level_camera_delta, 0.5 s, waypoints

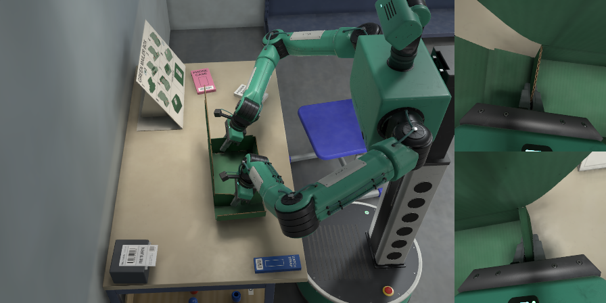R -55 1406 1322, -46 89 -3, -10 -1 100, 12. L -14 1417 1058, -36 93 -1, -3 0 100, 2. Base. Camera 1441, -2 74 68, 100 3 0

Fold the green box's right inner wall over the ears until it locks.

R499529502498500499497 L500505499500499498498 B500500500
